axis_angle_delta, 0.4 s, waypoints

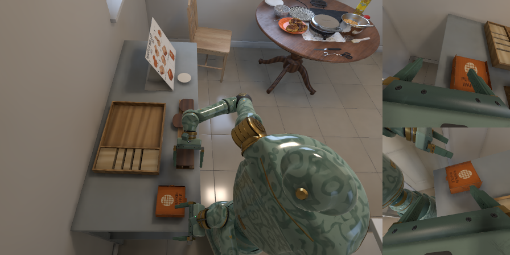R 268 -310 140, 34 75 -57, 91 -41 0, 110. L 398 -100 116, 73 -32 -60, -40 -92 0, 110. Base. Camera 437 46 1049, -24 -50 -84, -92 38 4

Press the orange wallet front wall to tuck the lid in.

right position: 0.0 0.0 0.0
left position: 1.3 1.7 1.8; rotation: -0.63 -0.78 0.00 2.0
